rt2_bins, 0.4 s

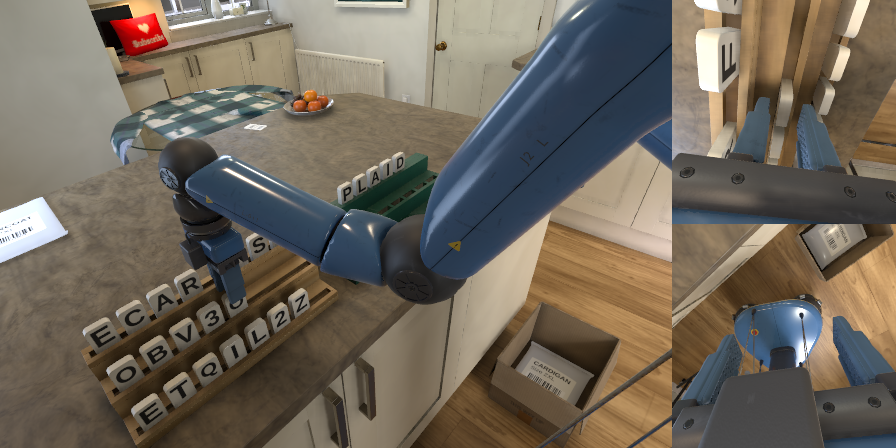R 446 -120 115, 4 1 -100, 0 -100 -1, 94. L 412 568 116, 1 1 -100, -90 -44 -1, 30. Base. Camera -85 509 549, 79 -21 -57, -31 -95 -8

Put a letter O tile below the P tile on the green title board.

0 128 128 128 128 128 128 0 127 128 113 127 128 128 255 128 128 128
